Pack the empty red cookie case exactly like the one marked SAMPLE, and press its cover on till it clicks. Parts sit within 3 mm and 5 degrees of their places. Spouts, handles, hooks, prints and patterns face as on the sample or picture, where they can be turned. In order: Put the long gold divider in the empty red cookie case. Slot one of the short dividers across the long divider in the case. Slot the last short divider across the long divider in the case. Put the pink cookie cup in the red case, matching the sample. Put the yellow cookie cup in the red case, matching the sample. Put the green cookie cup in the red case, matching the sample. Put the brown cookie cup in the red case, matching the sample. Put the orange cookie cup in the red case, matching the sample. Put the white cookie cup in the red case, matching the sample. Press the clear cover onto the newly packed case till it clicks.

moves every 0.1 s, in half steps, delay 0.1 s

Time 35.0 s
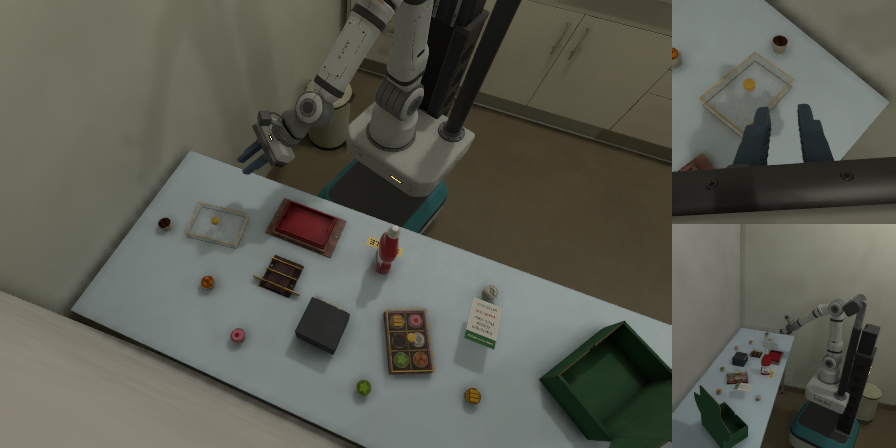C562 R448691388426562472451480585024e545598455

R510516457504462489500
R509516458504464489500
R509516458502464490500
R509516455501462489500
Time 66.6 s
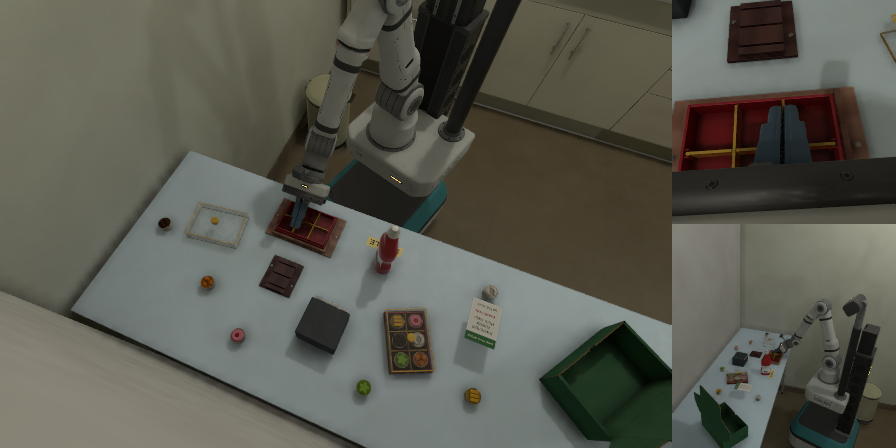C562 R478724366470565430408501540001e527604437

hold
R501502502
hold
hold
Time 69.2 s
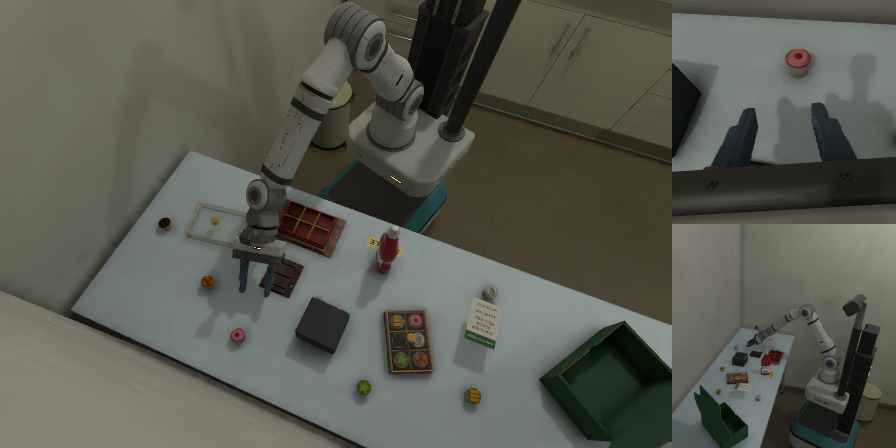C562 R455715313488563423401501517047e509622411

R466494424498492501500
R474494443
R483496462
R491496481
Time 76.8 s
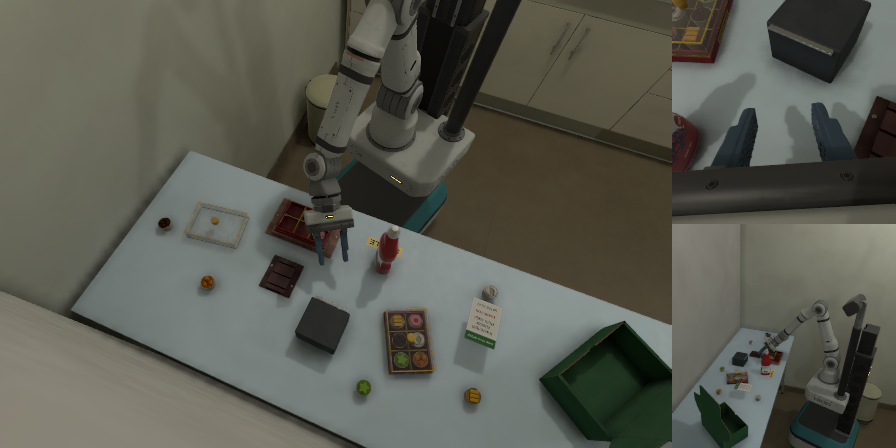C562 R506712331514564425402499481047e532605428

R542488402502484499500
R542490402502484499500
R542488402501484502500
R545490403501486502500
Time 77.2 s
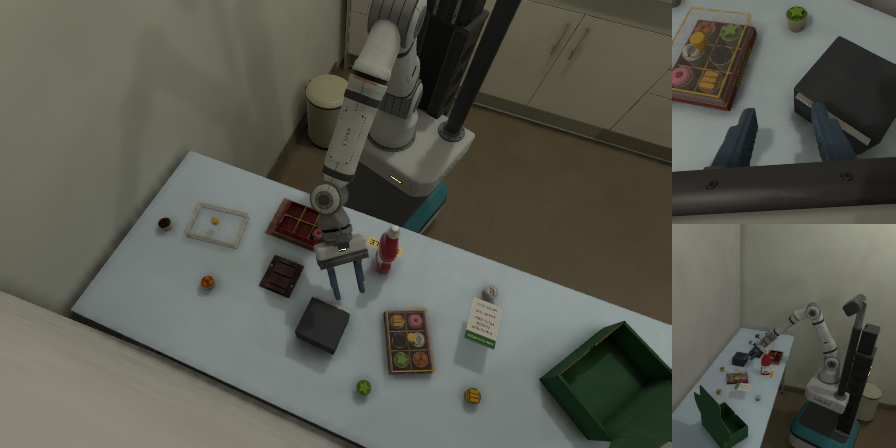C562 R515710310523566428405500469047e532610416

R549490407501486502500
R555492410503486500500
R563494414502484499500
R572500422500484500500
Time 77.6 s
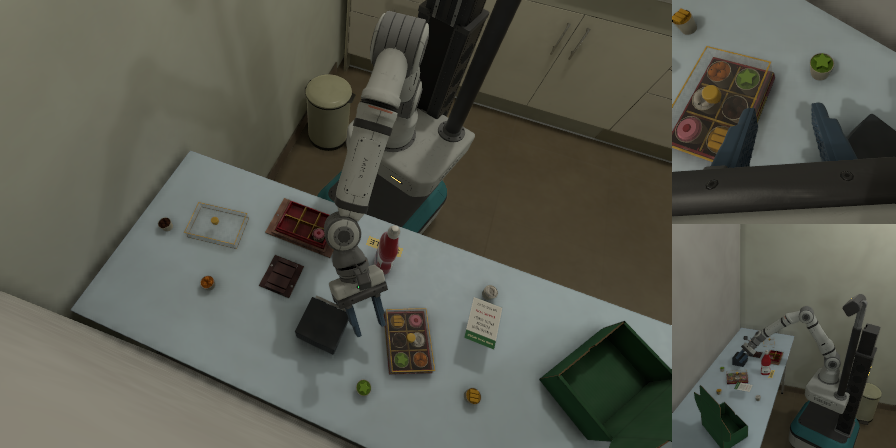C562 R526708291530567432409500459047e534617404

R582504429501486502500
R589504438501486502500
R593508446501484502500
R597512456502484499500
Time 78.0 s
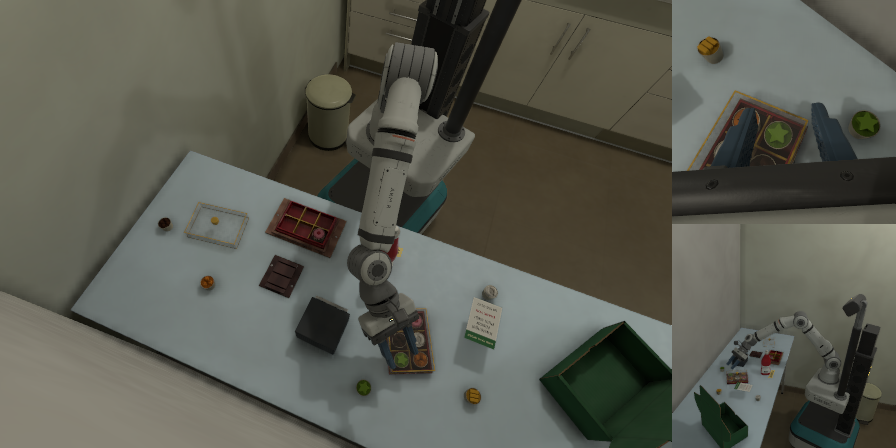C562 R545710277537569437414500449047e540625394

R601514460502486499500
R600514463501486502500
R600514463501486502500
R595514466502490499500
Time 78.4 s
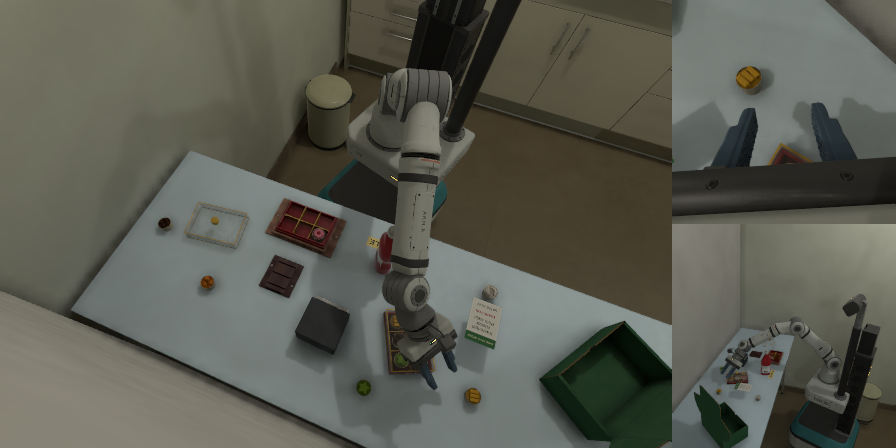C562 R566713269543570443420500440047e547632386

R586512471500494500500
R565508478
R542504485
R519502491
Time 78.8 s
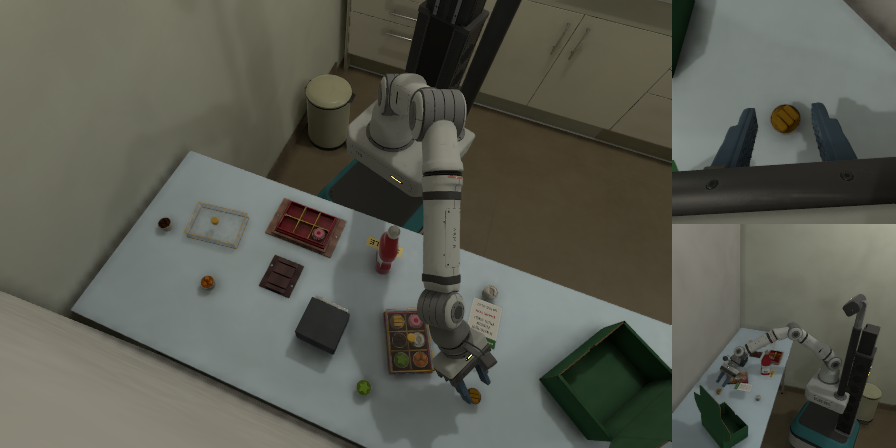C562 R580715263544570444421500438047e554637382

hold
hold
hold
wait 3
R502510496500498500497
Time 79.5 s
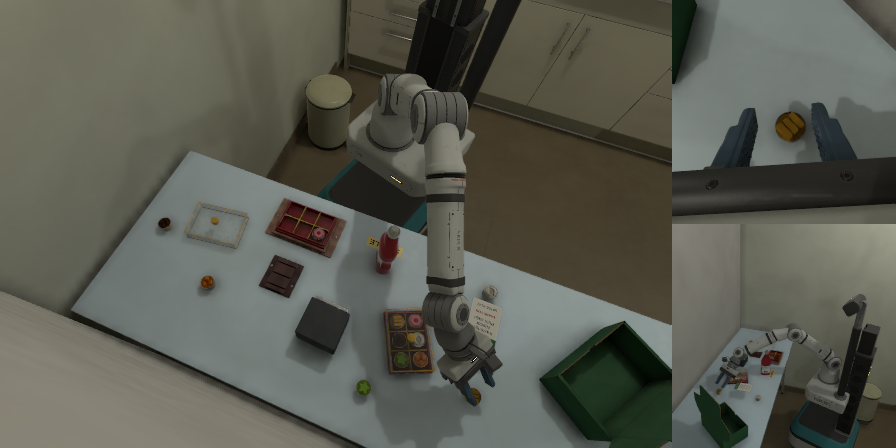C562 R581715263544570444421500438047e554637382

R504522489
R502536487500498500500
R502538490
R502534496500498500497
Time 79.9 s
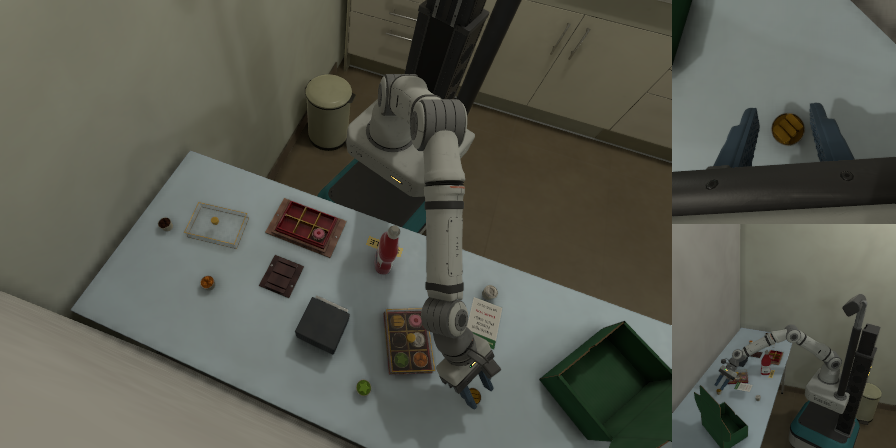C562 R581721261545570444422500437044e554642378

R502524499
R498512501500500500497
hold
R500498500
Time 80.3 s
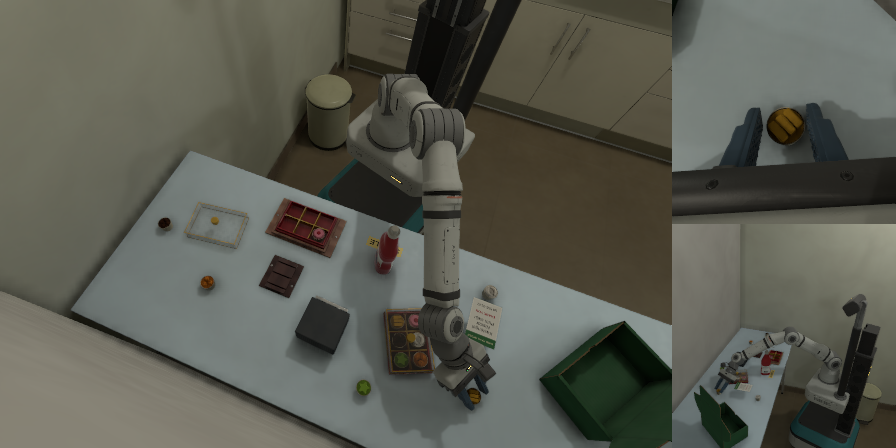C562 R581725261545570445422500437038e554643377

R500498500500500500497
hold
R500498500500500500497
hold
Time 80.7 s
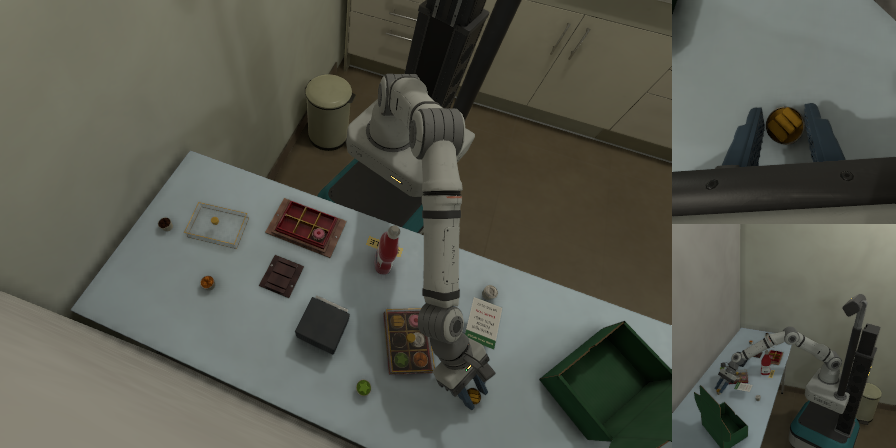C562 R581725261545570445422500437033e554643377

R501500502500500500497
R501500502
hold
hold
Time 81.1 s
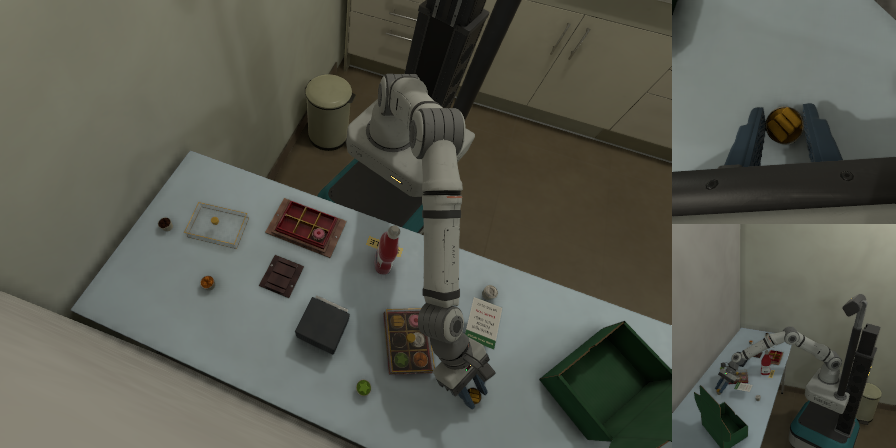C562 R581725261545570445422500437033e554643377

R498482501497500500500
R492464507
R480446525499506498500
R466438546502512499500
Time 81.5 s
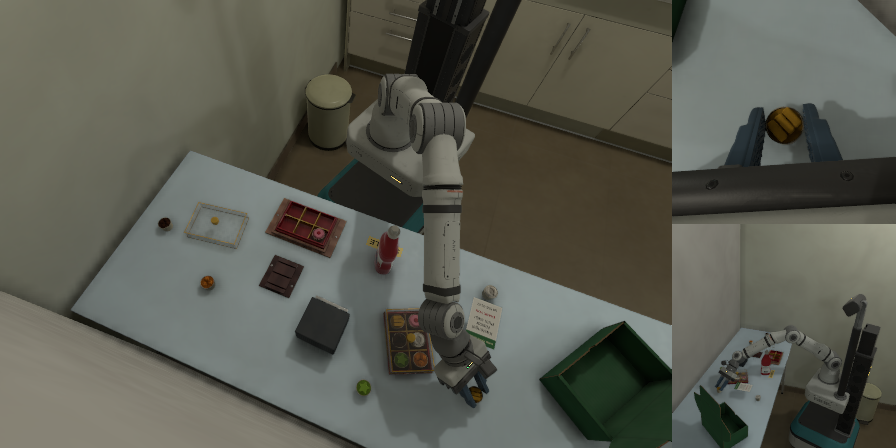C562 R579719263545569443421500438033e553638381

R453432562503518497500
R445436568503524497500
R441440570502530496500
R441438570499534496500
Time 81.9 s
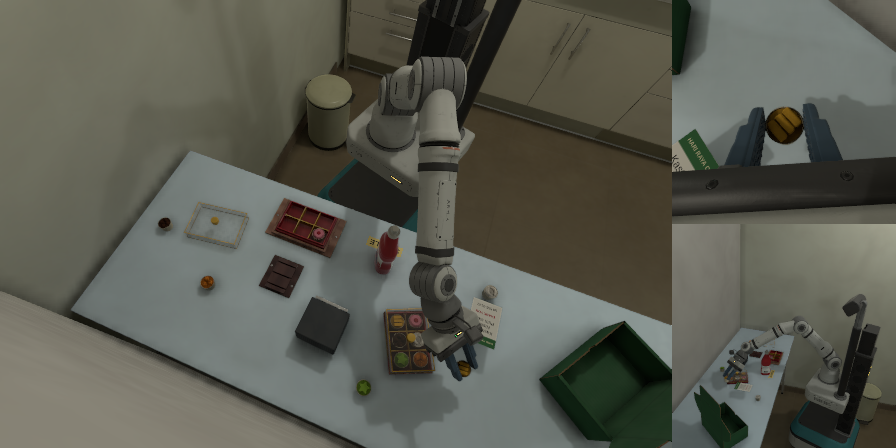C562 R568705277536569437412503452033e551621396

R441440570498536494500
R442440571495536494500
R441440570493536495500
R441438570493536495500
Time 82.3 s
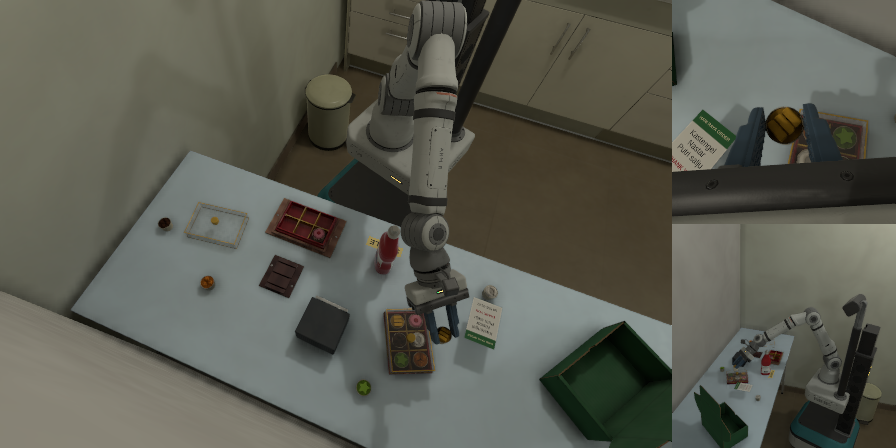C562 R556692291521565427403505477033e550608415

R441438570492536494500
R441438570490536495500
R441440570488536495500
R443442568488536495500
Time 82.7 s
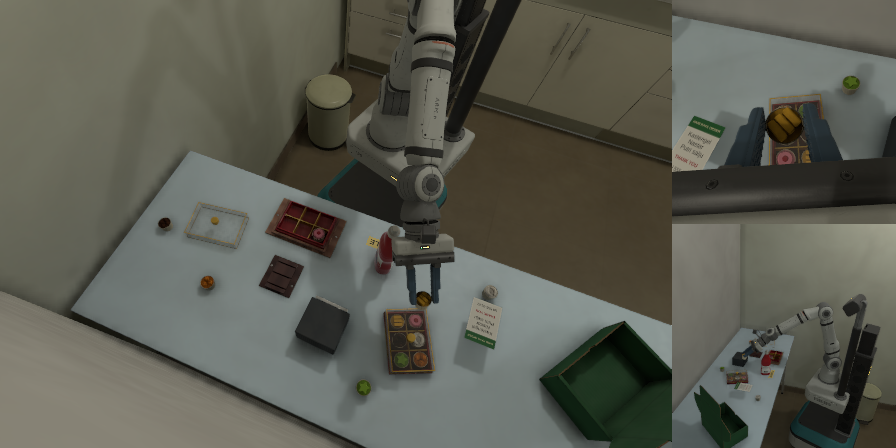C562 R544679306503559419400508502033e550601435

R441446570488536495500
R440452571488534495500
R435468575490534495500
R433484579492536494500
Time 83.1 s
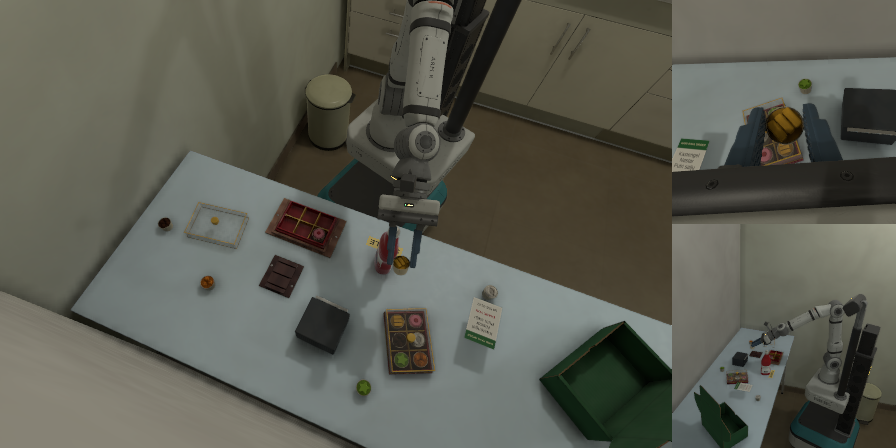C562 R531669322484552416404513526033e552597454

R435508580495538494500
R435528580500538494500
R438552575505536493500
R442566571508536493500
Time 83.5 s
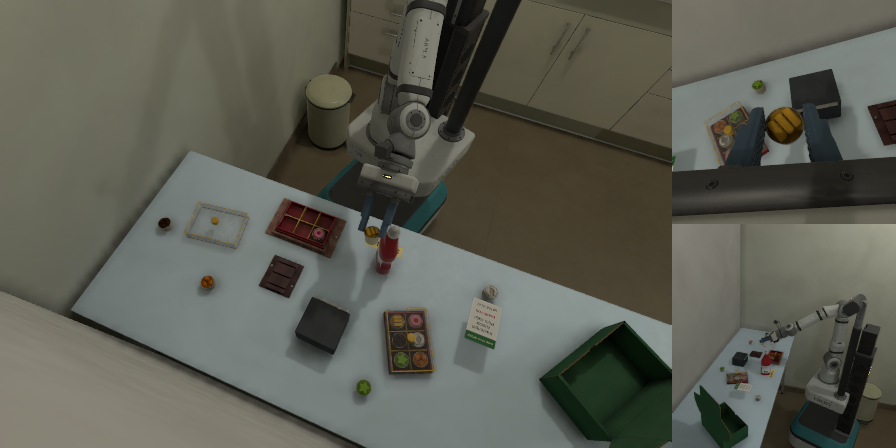C562 R518674339465552422415518550033e553597464

R447578567512536495500
R451582566515536495500
R451582566516536497500
R450580564516534497500
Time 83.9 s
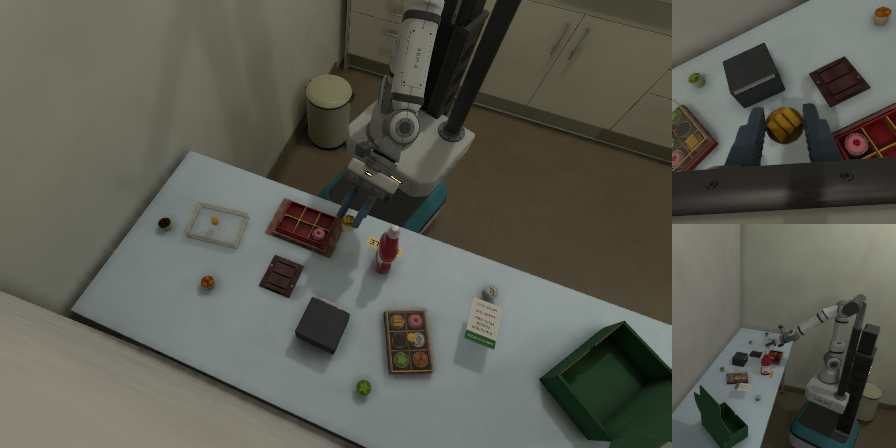C562 R507690353448560439432515572033e552597461

R451582566517532498500
R454584563520530499500
R462584557521522497500
R470578545521516497500
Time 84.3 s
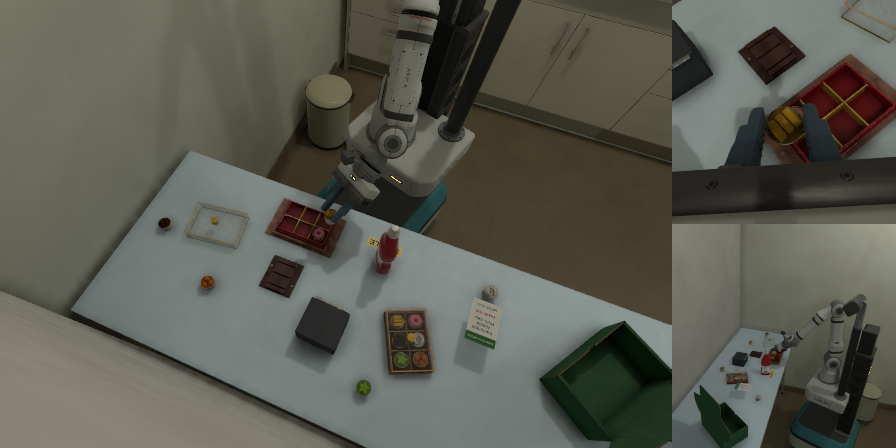C562 R498707366439568459448505585033e550598450

R483560526
R495538507
R501516502
hold
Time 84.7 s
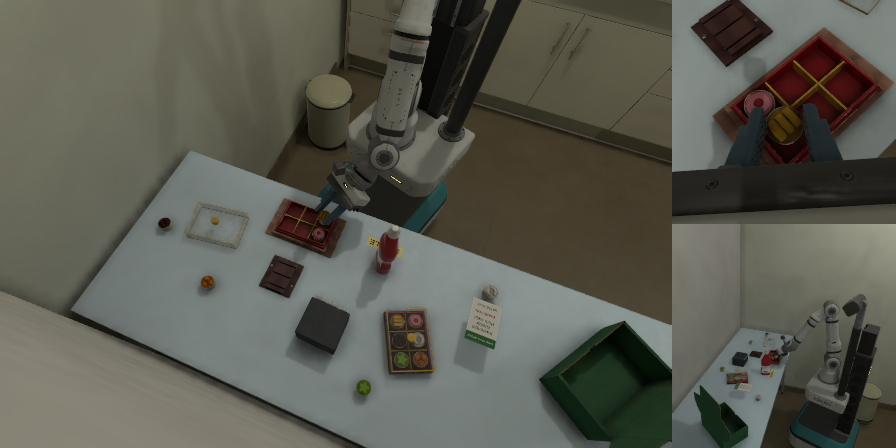C562 R496716370438570465451501587033e547599442

R500500500
R500500500
hold
hold
R501508502503500500500
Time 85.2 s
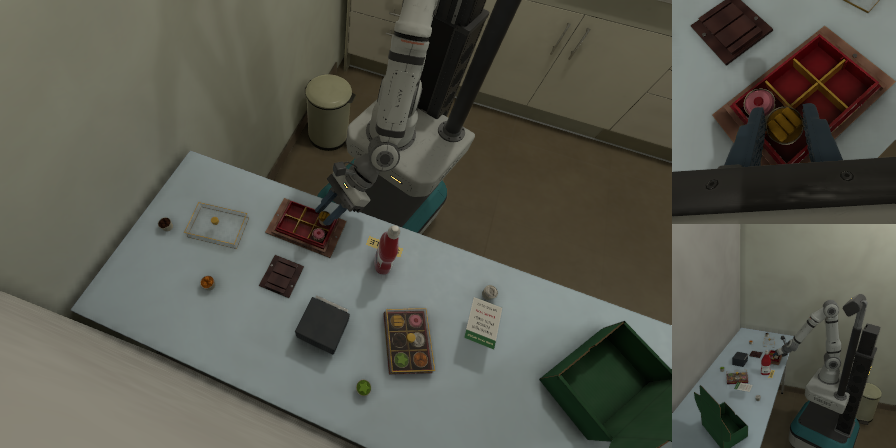C562 R496716370438570465451501587033e547599442

R501516504504500499500
R501524504
R501524502
R500520500
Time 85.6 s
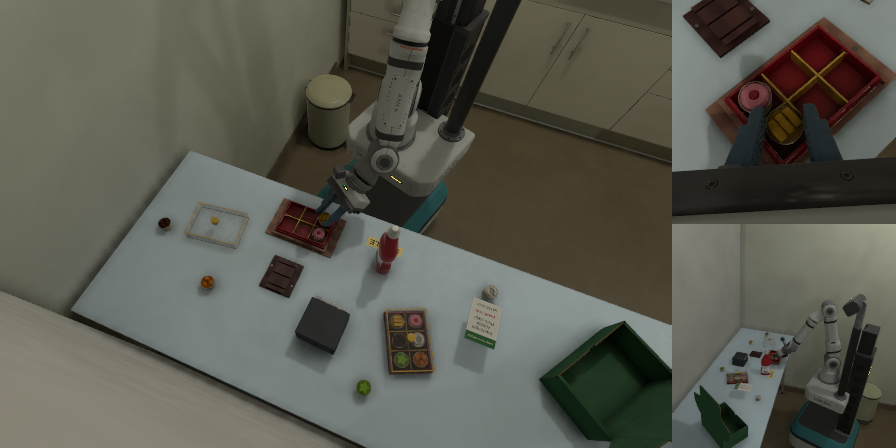C562 R496720370438571466451499587033e546600438

R500512500
R500506500
hold
hold
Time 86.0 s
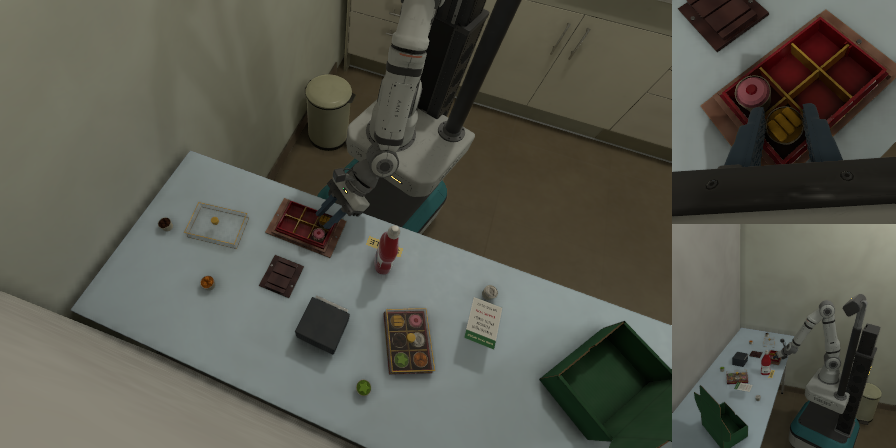C562 R496722370438571466451499587033e546601436

hold
R500500500500498500507
hold
hold
R500500500
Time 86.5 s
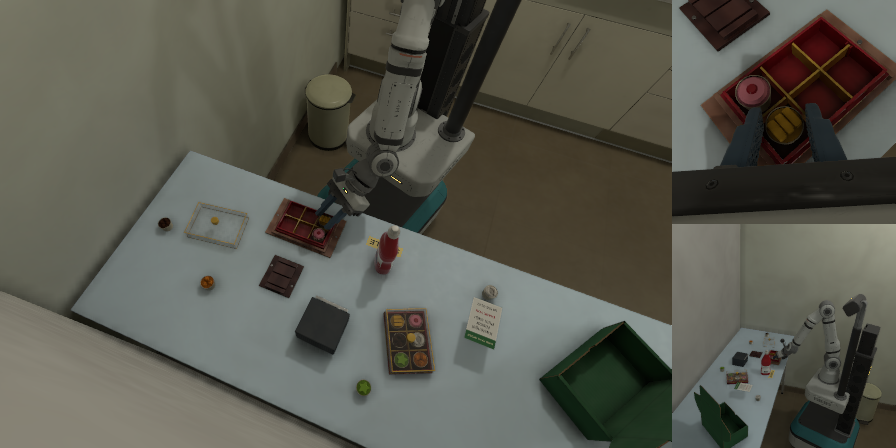C562 R496722370439571465450499587040e546601436

hold
hold
R500484500500500500508
R499468496
R496450477
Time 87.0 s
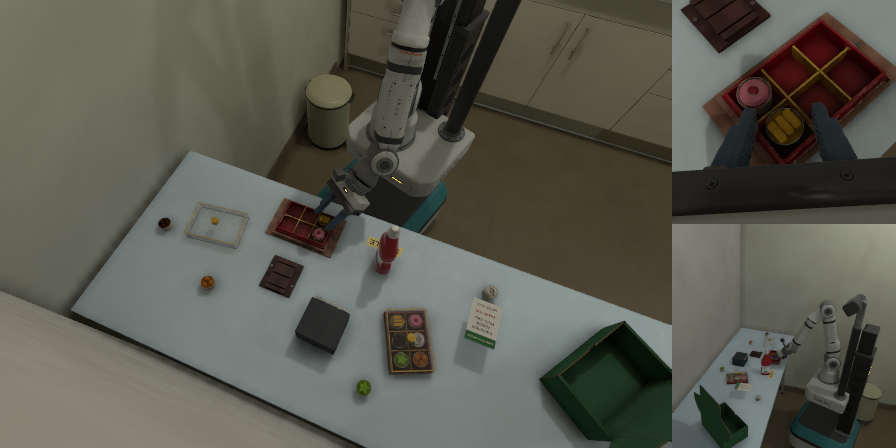C562 R496719370439571465450499587048e546600440

R492440454
R487434430500498500500
R485436415500496500500
R484440408500494500500
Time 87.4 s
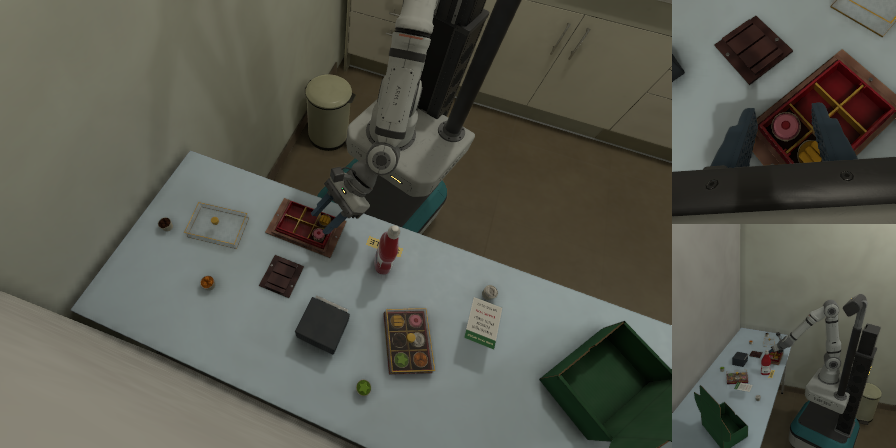C562 R494706356439571465449499586048e547599441

R485440407500494500500
R487442405500494500500
R490448403498494501500
R494454399498492501500
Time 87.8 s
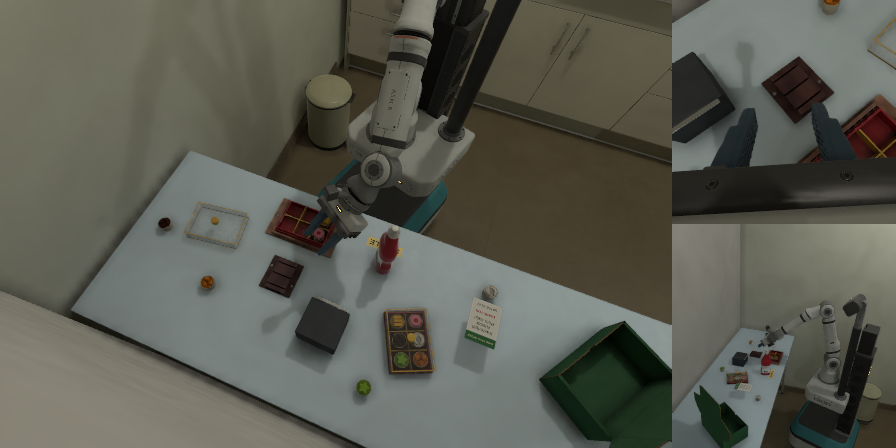C562 R491695336441571462446500584048e545601434

R499458395
R508468393500494500500
R515480392498492501500
R520494392498492501500
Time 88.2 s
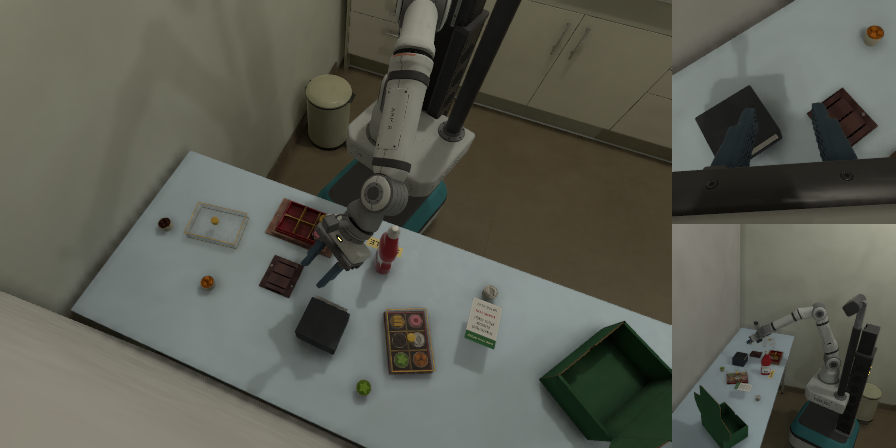C562 R492688314442571459442499581048e544607420

R529506393498494501500
R539520398498494501500
R545532405498494501500
R550544414498492501500
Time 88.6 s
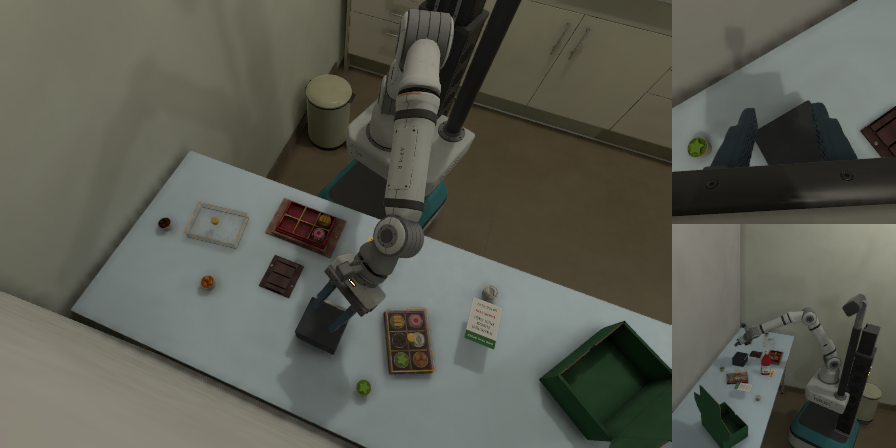C562 R499692292444571457439499579048e545616403

R554556422
R560564429499494498500
R561568436499494498500
R557566443498494501500
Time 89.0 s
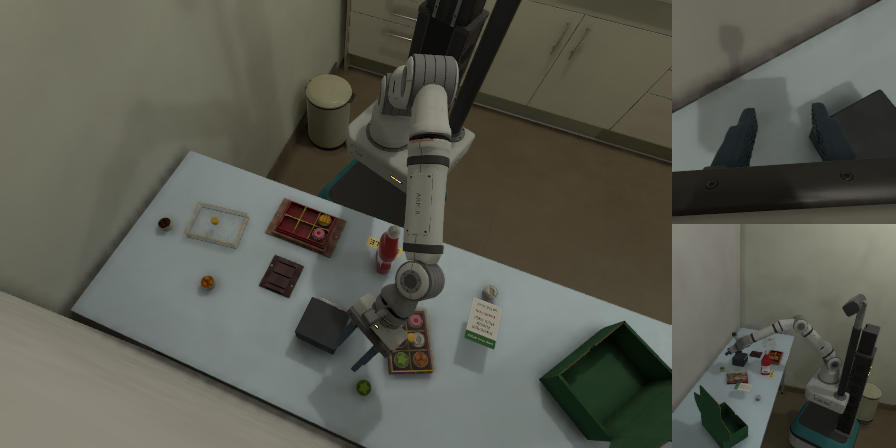C562 R511705277446571455435499576048e549628389

R553562449498496501500
R540548460
R527530476
R512512490
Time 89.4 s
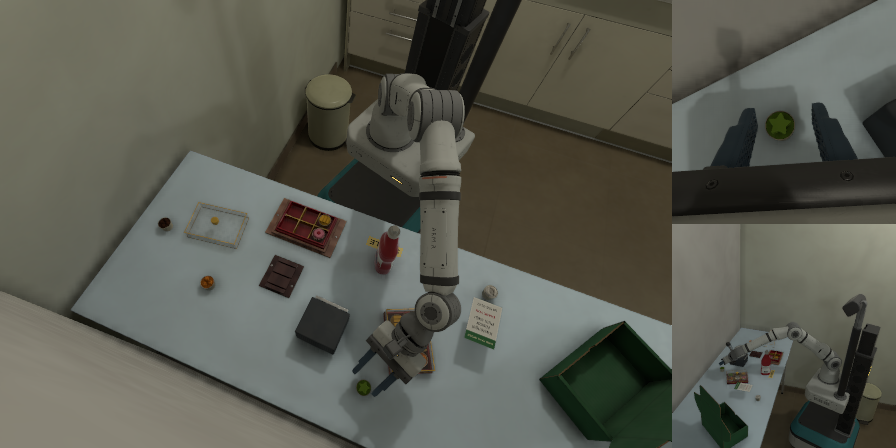C562 R520715268446570453434499575048e553637381

hold
R500500500
hold
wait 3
R493508495500498500497
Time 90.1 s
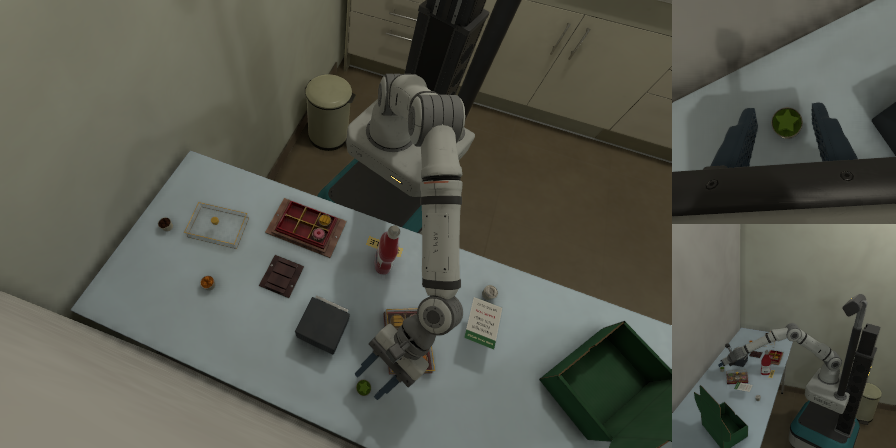C562 R520716268446570453434499575048e553638381

R488518492500498500496
R487532491
R489538491498500501497
R493534495
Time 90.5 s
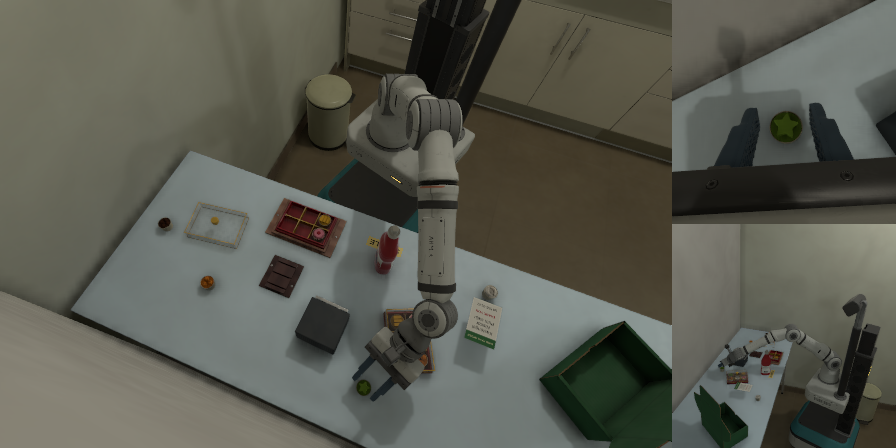C562 R518720266446570453433499575041e552642378

R497522500500500500497
R501510502
R500504500
R500500500
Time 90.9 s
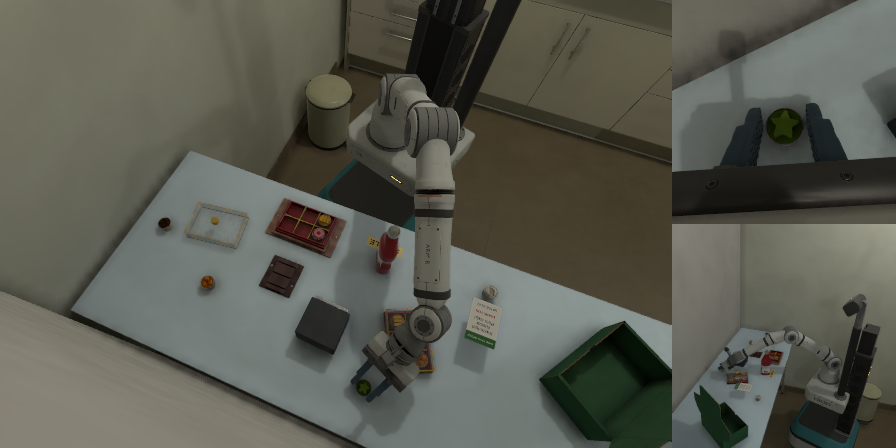C562 R518725266446570453433499575038e552643377

R500498500500500500497
R500500500500500500496
R500500500500500500497
hold
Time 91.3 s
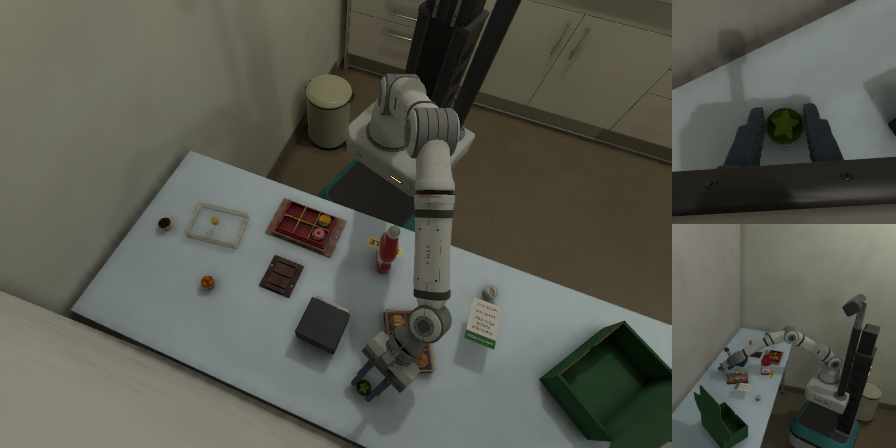C562 R518725266446570453433500575033e551643377

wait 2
R497482503
R494460508
R477438525499502498500
R460430543500506500500
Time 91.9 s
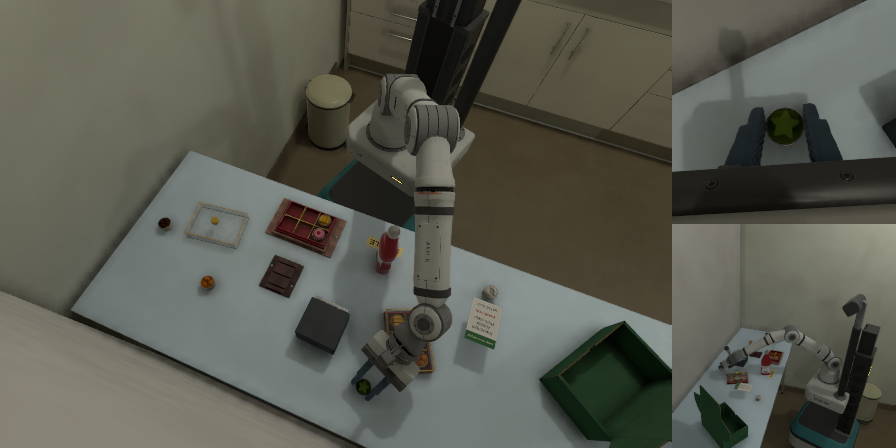C562 R517720267446570453433500575033e550638381

R446426557500512500500
R441428567500516500500
R439438576500518500500
R440450586500518500500
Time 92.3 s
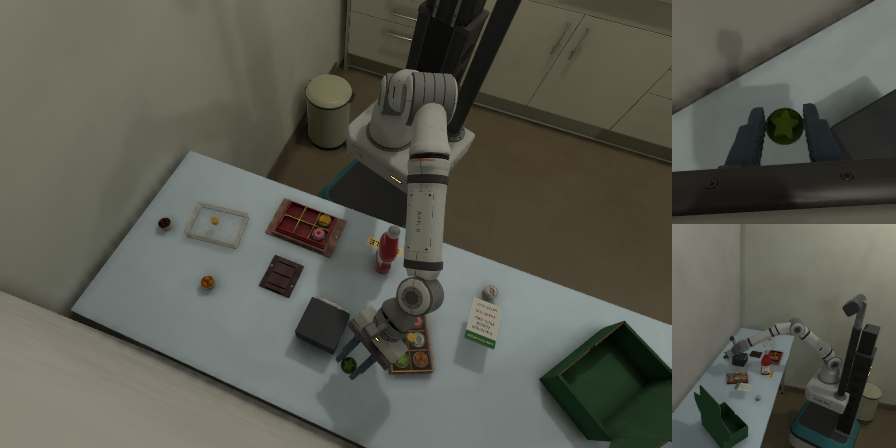C562 R505704279443570457440500580033e546626392

R445462595502518499500
R449472600502520499500
R453484604501520502500
R454494606501520502500
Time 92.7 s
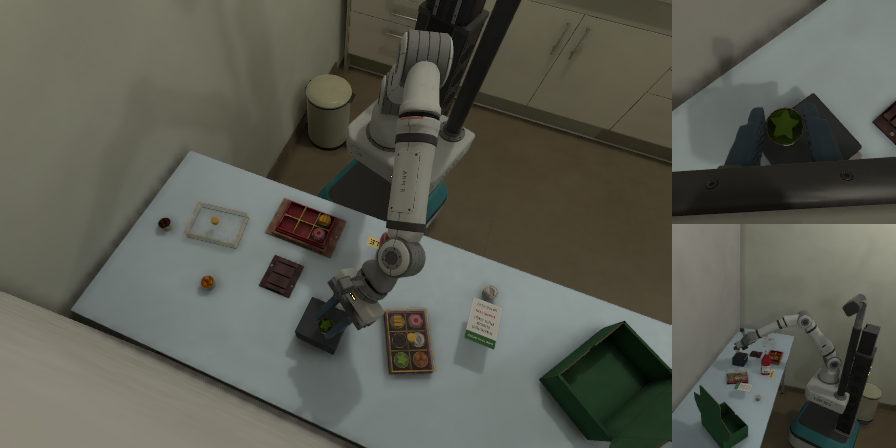C562 R494697300438570465452500588033e544615405

R460498609502520499500
R462504609502520499500
R465508612501520502500
R468512613501520502500
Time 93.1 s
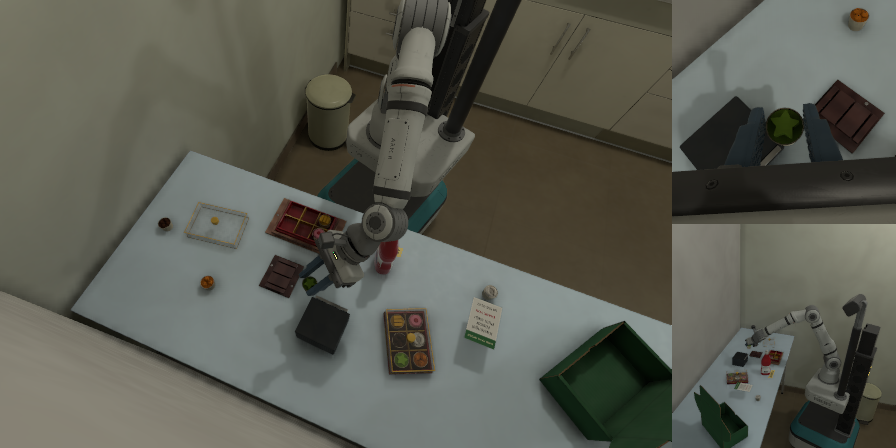C562 R486697323433570475464500593033e543608417

R472516611502518499500
R474520610502518499500
R478522612500520500500
R481526612500520500500
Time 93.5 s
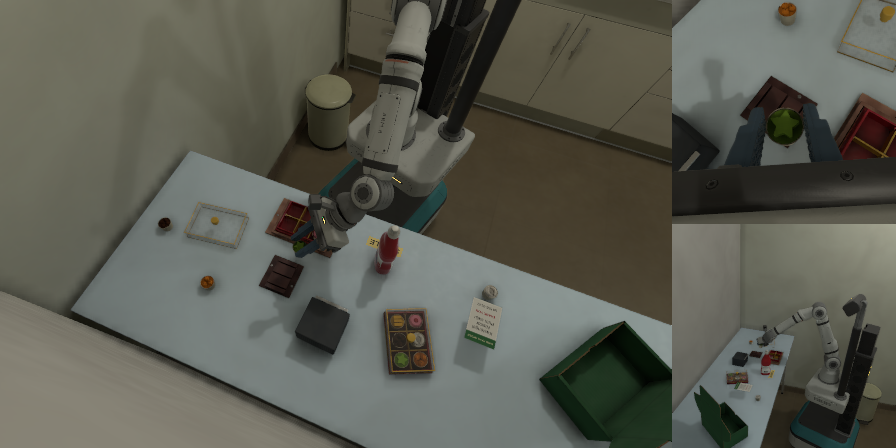C562 R480701346431570484477500597033e543603429

R482528611503518500500
R482530608503516500500
R486536600500512500500
R488542587500508500500
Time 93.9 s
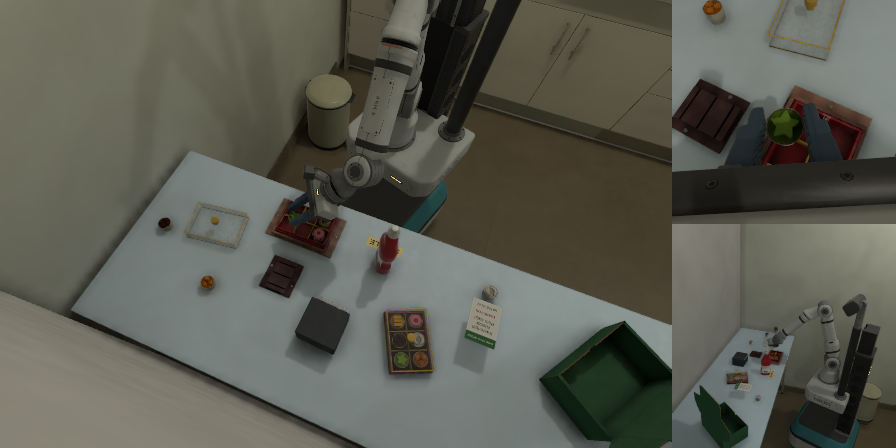C562 R476707370429570493489499599033e543601437

R493544553
R496538520
R500524503
hold
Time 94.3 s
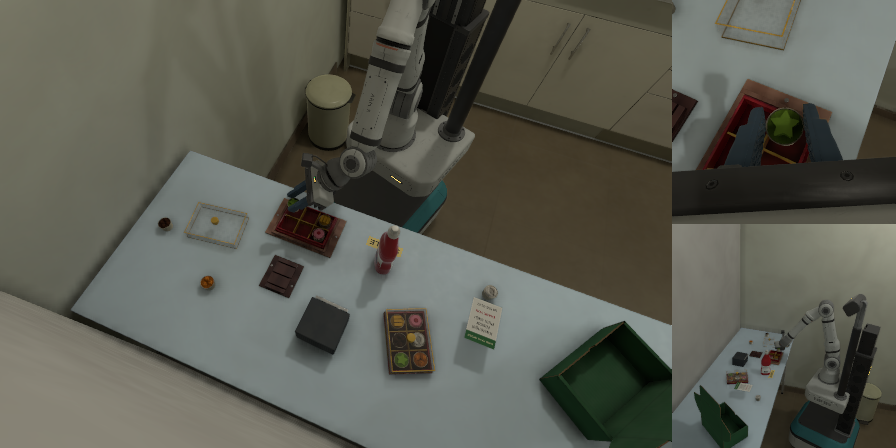C562 R475715379429570494491499600033e541601435

hold
hold
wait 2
R501508502500502500500
R504518502502504499500
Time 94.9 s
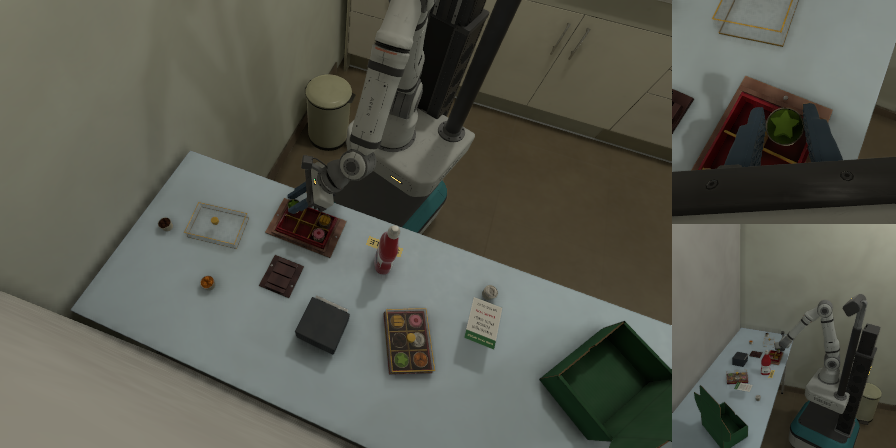C562 R475716379429570495492499600033e541602435

R503526500
R502524499
R500520500
R500514500
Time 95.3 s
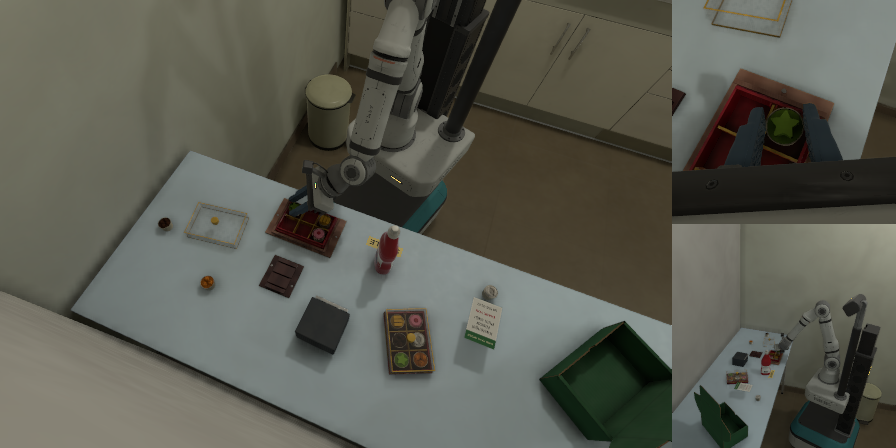C562 R476721379429571496493498600033e539603430

hold
hold
hold
R500500500500500500506
hold
